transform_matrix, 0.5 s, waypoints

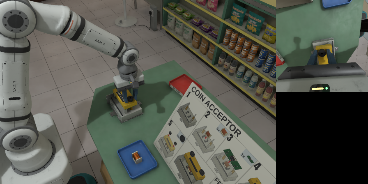R 485 -2 105, 0 0 -100, -99 10 0, 32. Base. Camera 195 -640 807, 33 64 -69, 87 -49 -4
matrix: -0.103 -0.995 -0.003 0.485 -0.995 0.103 0.001 -0.002 0.000 0.003 -1.000 0.105; gripper: 0.032
base: 0.000 0.000 0.000

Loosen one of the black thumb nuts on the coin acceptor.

matrix: 0.656 -0.755 -0.003 0.486 -0.755 -0.656 -0.002 -0.002 -0.001 0.003 -1.000 0.106; gripper: 0.019
